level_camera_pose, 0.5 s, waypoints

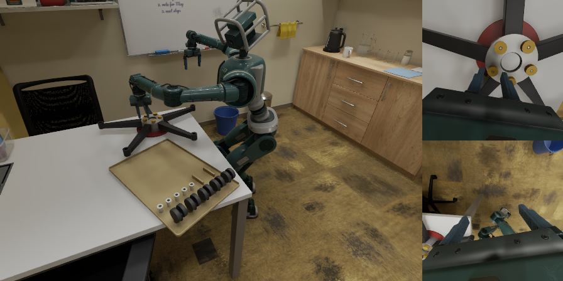R -138 501 1717, -1 100 0, 76 1 66, 110. L -391 626 1190, 0 100 1, 99 0 14, 36. Base. Camera 733, 0 56 83, 100 1 0
R466625679499600500576501566110 L402657548500600501599500514036 B500500500

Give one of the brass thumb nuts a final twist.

R465625679 L402660547500600500599500515036
